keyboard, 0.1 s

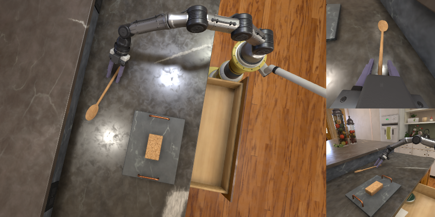R -236 1016 280, -37 67 -64, -87 0 50, 40. Camera 1945, 0 99 13, 100 0 0

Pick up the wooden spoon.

> f1 x1
